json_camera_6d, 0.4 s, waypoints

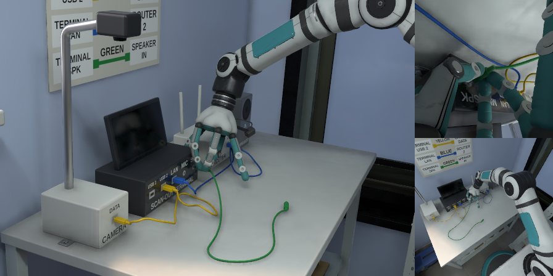R -8 69 1342, -29 95 -6, -42 -18 -89, 7, tips 0 -12 146, 100 -32 140, 8 9 145, -5 9 145, -89 -31 145. Camera 1376, 5 -95 -30
{"arm": {"position": [-0.008, 0.069, 1.342], "rotation": [0.857, 0.235, -0.458, -0.424, -0.183, -0.887], "gripper": 0.007, "thumb": [0.000, -0.012, 0.146], "index": [0.100, -0.032, 0.140], "middle": [0.008, 0.009, 0.145], "ring": [-0.005, 0.009, 0.145], "little": [-0.089, -0.031, 0.145]}}

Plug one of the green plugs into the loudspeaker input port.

{"arm": {"position": [-0.012, 0.067, 1.345], "rotation": [0.868, 0.229, -0.442, -0.408, -0.179, -0.895], "gripper": 0.000, "thumb": [0.000, 0.002, 0.137], "index": [0.100, -0.032, 0.141], "middle": [0.001, -0.002, 0.137], "ring": [-0.003, -0.003, 0.138], "little": [-0.089, -0.029, 0.146]}}
